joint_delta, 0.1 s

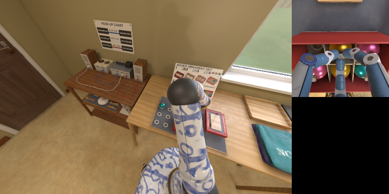R joints -46 40 -56 120 50 43 78, 460 2 83, 4 -1 -100, -50 -87 -1, 9, tips 0 -12 146, 12 7 147, -9 5 146. Torso joints 499. Base. Camera 13 179 760, 61 24 -75, 36 -93 0

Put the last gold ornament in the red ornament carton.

R501501502500501499499503t500498500i501501500m498501500 B500500500
